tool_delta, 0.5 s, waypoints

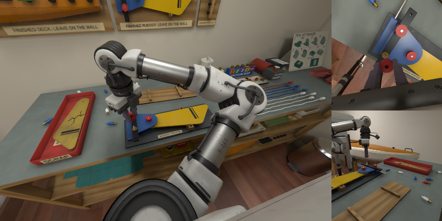R -135 331 298, 0 100 0, 49 0 87, 27. Base. Camera 473, 0 71 71, 100 0 0

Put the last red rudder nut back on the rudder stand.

R499494509501499485474 B500500500
